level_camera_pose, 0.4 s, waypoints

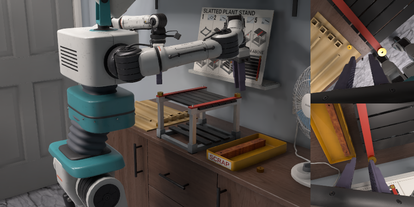R 339 397 1632, 12 99 9, -23 -6 97, 34. L 10 398 1773, 0 100 0, 1 0 -100, 35. Base. Camera 642, -1 27 96, 100 2 0
R585599658512599509477494597034 L502599693500600500501500400035 B500500500

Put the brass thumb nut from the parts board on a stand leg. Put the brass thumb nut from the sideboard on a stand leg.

R586599640509599506417504555034 L501613710500600500536500407042
